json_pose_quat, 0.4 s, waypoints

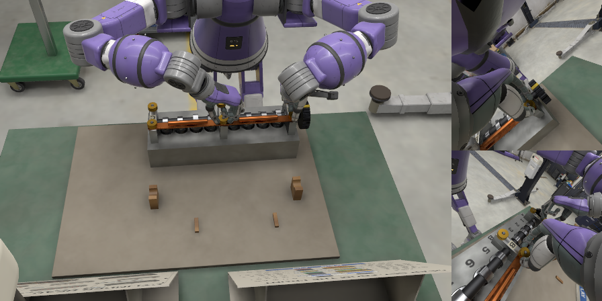R 426 -64 156, 0 -2 -100, -24 97 -1, 18, tips 14 30 123, 24 65 125, 6 63 124, -10 40 63. L 420 125 158, 0 1 -100, 99 -17 0, 16, tips 16 -29 124, 24 -58 125, 7 -61 125, -11 -43 56. Base. Camera 1261 -134 1001, -65 6 -76, 8 100 1
{"right": {"position": [0.426, -0.064, 0.156], "rotation": [0.002, 0.120, -0.993, 0.007], "gripper": 0.018, "thumb": [0.014, 0.030, 0.123], "index": [0.024, 0.065, 0.125], "middle": [0.006, 0.063, 0.124], "ring": [-0.010, 0.040, 0.063]}, "left": {"position": [0.420, 0.125, 0.158], "rotation": [0.004, -0.764, -0.645, -0.002], "gripper": 0.016, "thumb": [0.016, -0.029, 0.124], "index": [0.024, -0.058, 0.125], "middle": [0.007, -0.061, 0.125], "ring": [-0.011, -0.043, 0.056]}, "base": [0.000, 0.000, 0.000]}

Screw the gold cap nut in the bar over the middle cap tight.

{"right": {"position": [0.425, -0.064, 0.156], "rotation": [0.002, -0.285, -0.959, 0.002], "gripper": 0.017, "thumb": [0.013, 0.030, 0.124], "middle": [0.006, 0.064, 0.124]}, "left": {"position": [0.419, 0.121, 0.159], "rotation": [0.003, -0.767, -0.642, -0.001], "gripper": 0.001, "thumb": [0.009, -0.058, 0.112], "index": [0.021, -0.043, 0.119], "middle": [0.005, -0.048, 0.119]}}
